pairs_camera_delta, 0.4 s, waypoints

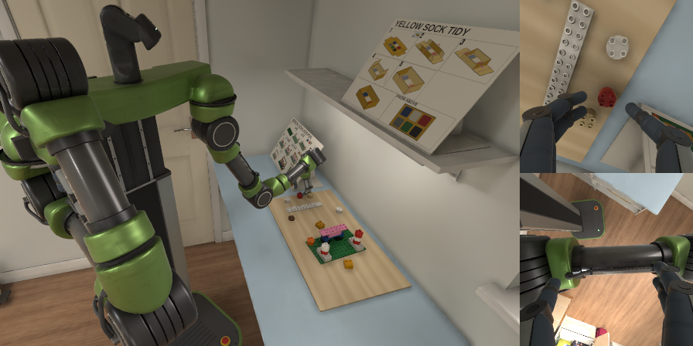R -310 48 481, -2 84 54, 76 36 -54, 126, tips 0 -75 146, 12 74 147, -12 74 147. L 214 87 1473, -2 85 53, -60 -44 67, 54, tips 0 36 146, 12 -35 147, -12 -35 147. Base. Camera 1699, 2 -84 -54

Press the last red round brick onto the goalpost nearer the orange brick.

R: position x=-1 y=+0 z=+0 | L: position x=-1 y=+5 z=+4 rotation rx=-0.1 ry=+0.8 rz=+0.3 grip=+1 thumb thumb_x=+0 thumb_y=+0 thumb_z=+0 index index_x=+0 index_y=+0 index_z=+0 middle middle_x=+0 middle_y=+0 middle_z=+0 | base forward=+0 left=+0 turn_left=-0.1
